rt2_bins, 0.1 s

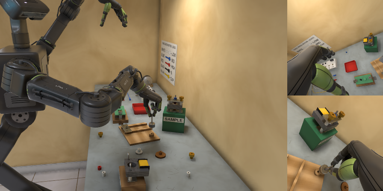R 555 -173 126, 4 0 -100, 99 -10 4, 0, tips 15 36 125, 16 53 126, 6 44 69, -10 41 61, -21 40 55. L 424 57 515, 0 0 -100, -99 -14 0, 96, tips 15 12 123, 21 -106 124, 4 -106 125, -13 -107 122, -28 -104 102. Base. Camera 234 -1060 530, 28 91 -32, 96 -29 2

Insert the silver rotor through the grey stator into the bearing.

0 121 116 139 128 128 128 255 128 128 128 128 128 128 128 128 128 128 128 128 128 128 128 128 128 128 128 128 128 0 128 128 128 128 128 128 128 128 128 128 128 128 128 128 128 128 128 128
